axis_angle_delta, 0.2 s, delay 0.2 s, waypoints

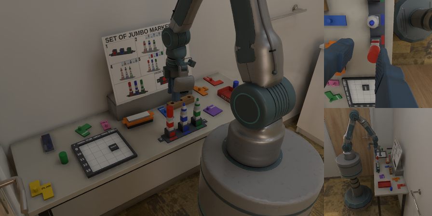R 402 -62 193, 0 0 -100, -86 51 0, 41. Base. Camera -233 610 784, 60 -56 -57, -70 -72 -2

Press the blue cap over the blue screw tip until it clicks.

position: 0.5 -10.3 -1.4; rotation: 0.02 0.11 0.99 3.5
base: 0.0 -0.1 0.0
